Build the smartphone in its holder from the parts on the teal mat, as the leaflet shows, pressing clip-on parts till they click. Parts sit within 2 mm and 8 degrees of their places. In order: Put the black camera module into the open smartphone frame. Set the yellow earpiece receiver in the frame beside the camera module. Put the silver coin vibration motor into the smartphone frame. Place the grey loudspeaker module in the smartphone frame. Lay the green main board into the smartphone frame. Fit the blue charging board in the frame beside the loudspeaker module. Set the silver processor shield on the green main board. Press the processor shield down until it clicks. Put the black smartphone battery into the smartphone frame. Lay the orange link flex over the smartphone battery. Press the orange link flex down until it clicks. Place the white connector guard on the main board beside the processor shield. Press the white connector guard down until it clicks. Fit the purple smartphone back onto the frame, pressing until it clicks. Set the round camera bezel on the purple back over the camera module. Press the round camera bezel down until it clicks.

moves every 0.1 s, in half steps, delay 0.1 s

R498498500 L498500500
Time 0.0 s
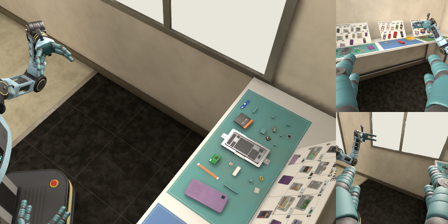C555 R400765346522507597597490479112t519434631i519566631m481566631r481434631e341819309 L381766500551507414414505449112t519566631i519434631m481434631r481566631e330833535

R498494500 L498494500
R498480500e500480500 L498480500e500480500
R498460502e500462500 L498460502e500462500
R498442502e500444500 L498444502e500444500
R498434502e502438498 L496436501e502438502
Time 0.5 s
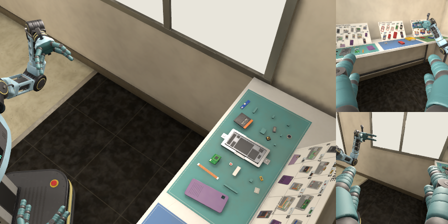C555 R400761346522507597597490479112t519434631i519566631m481566631r481434631e341814308 L381762500551507414414505449112t519566631i519434631m481434631r481566631e330828535

R498434500e502438498 L498434500e501438504
R498444500e500446500 L498444500e500444500
R498462500e497460504 L498462500e497460495
hold
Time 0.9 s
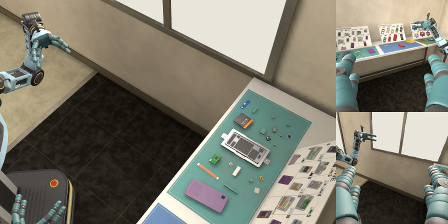C555 R400750346522507597597490479112t519434631i519566631m481566631r481434631e341805308 L381751499551507414414505449112t519566631i519434631m481434631r481566631e330819535

hold
hold
hold
B501500499
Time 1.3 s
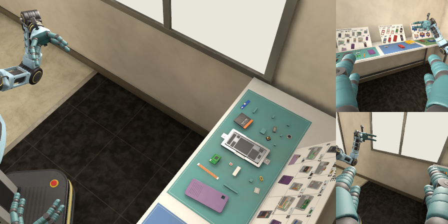C555 R400750346522507597597490479112t519434631i519566631m481566631r481434631e341804309 L381751499551507414414505449112t519566631i519434631m481434631r481566631e329818535

B505502495
B513505486
L502500502 B522508476
B532511467
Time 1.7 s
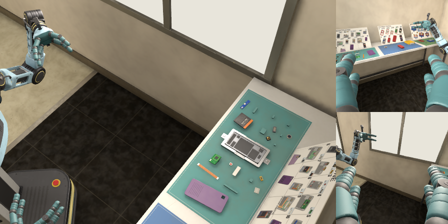C555 R401749344525507596596490475112t519434631i519566631m481566631r481434631e341804309 L388750498548507412412505453112t519566631i519434631m481434631r481566631e338818536

R504500503 B540513459
B547515452
B553517445
B558519439
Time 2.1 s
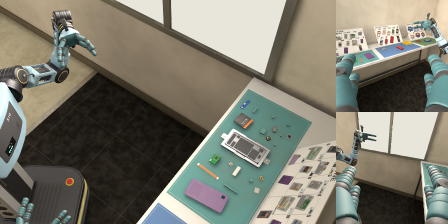C555 R408750338538507592592490463112t519434631i519566631m481566631r481434631e344804311 L416751492535507407407505465112t519566631i519434631m481434631r481566631e372818536

B562519435
B565520433
B567520431
B567520431
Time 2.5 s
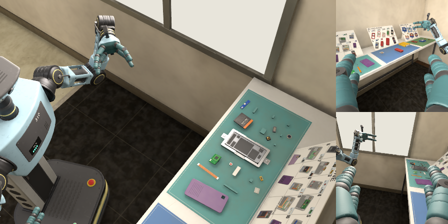C555 R417750327555507583583490445112t519434631i519566631m481566631r481434631e348804313 L454751477517507402401505484112t519566631i519434631m481434631r481566631e418818528

B565520432
B562519435
B558518440
B552517446
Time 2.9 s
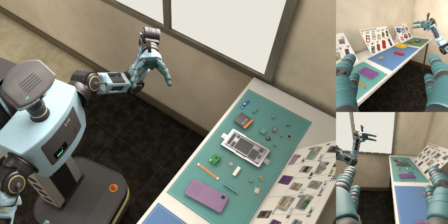C555 R423750314571507570570490429112t519434631i519566631m481566631r481434631e352804314 L491751452496507400400505505112t519566631i519434631m481434631r481566631e462818512

B546515452
B539513459
B531510468
B522507477
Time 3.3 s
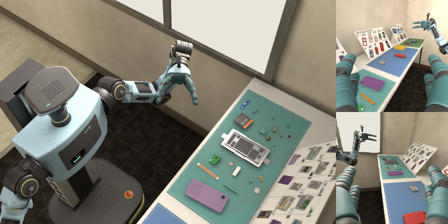C555 R425750306578507562562490422112t519434631i519566631m481566631r481434631e354804314 L507751437485507401401505515112t519566631i519434631m481434631r481566631e488818497

B512504487
hold
hold
hold
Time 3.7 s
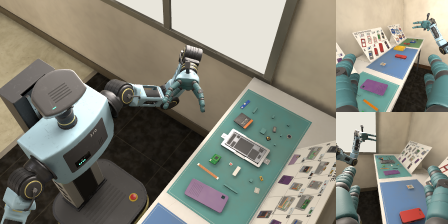C555 R424749305580507560561490421112t519434631i519566631m481566631r481434631e355804314 L509750434483507402402505517112t519566631i519434631m481434631r481566631e493818494

hold
hold
hold
hold
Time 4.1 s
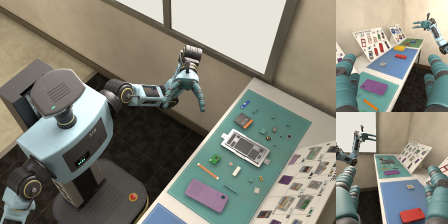C555 R424750305580507560561490421112t519434631i519566631m481566631r481434631e355804314 L509751434483507402402505517112t519566631i519434631m481434631r481566631e493818494

hold
Le488492530
L500500502e473480566
Le460466594
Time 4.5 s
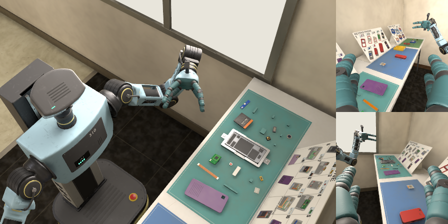C555 R424750305580507560561490421112t519434631i519566631m481566631r481434631e355804314 L509751434483507402402505517112t519566631i519434631m481434631r481566631e491817498

Le454456601
Le453448597
Le453444587
Le455440577
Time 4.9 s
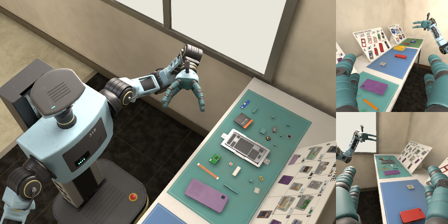C555 R424750305580507560561490421112t519434631i519566631m481566631r481434631e355804314 L509751434483507402402505517112t519566631i519434631m481434631r481566631e484810514

Le459440566
Le461440558
Le464440550
Le465440544
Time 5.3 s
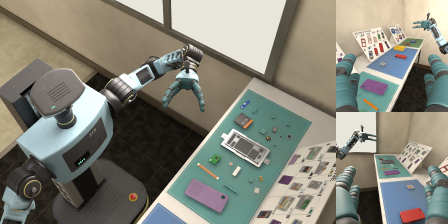C555 R424750305580507560561490421112t519434631i519566631m481566631r481434631e355804314 L509751434483507402402505517112t519566631i519434631m481434631r481566631e477800524

Le466438540
Le467440534
Le468440531
Le471440525
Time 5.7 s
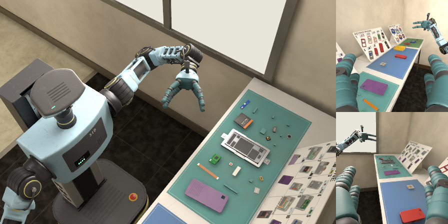C555 R424750305580507560561490421112t519434631i519566631m481566631r481434631e355804314 L509751434483507402402505517112t519566631i519434631m481434631r481566631e471791529

Le474446521
hold
hold
hold
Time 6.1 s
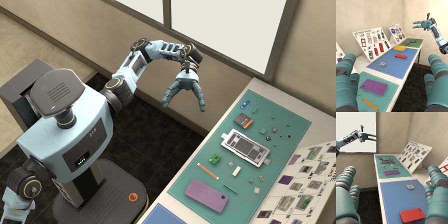C555 R424750305580507560561490421112t519434631i519566631m481566631r481434631e355804314 L509751434483507402402505517112t519566631i519434631m481434631r481566631e468784532

hold
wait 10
L510504500502498500500t500493500i500507500m500507500r500493500
L524512501504496499500t500488500i500512500m500512500r500488500e516504493
L547524501510492500500t500488500i500512500m500512500r500488500e527508489
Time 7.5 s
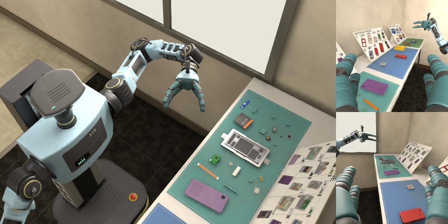C555 R424750305580507560561490421112t519434631i519566631m481566631r481434631e355804314 L511751434484508402401505516105t519560631i519439631m481439631r481561631e469784532

L567534500513488498500t500489500i500511500m500511500r500489500e534512484
L590548499518486499500t500489500i500511500m500511500r500489500e545506480
L608558498523482498500t500489495i500511497m500511497r500489497e552502475
L620566498524480501500t500489490i500511493m500511493r500489493e556496472
